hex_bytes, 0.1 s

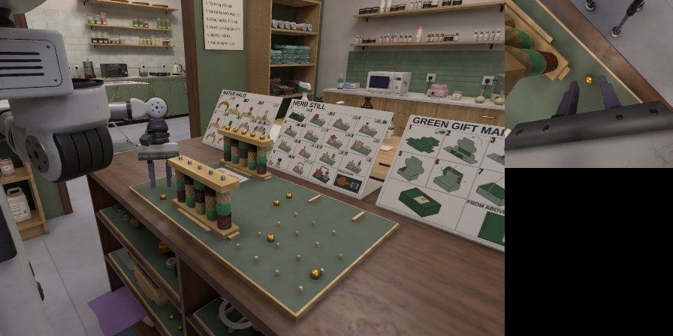R -275 363 810, 4 97 -25, -99 0 -15, 36. Base. Camera 431, 0 36 93, 100 -1 0

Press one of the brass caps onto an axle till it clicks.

7F37FD877800800800ACA800800800
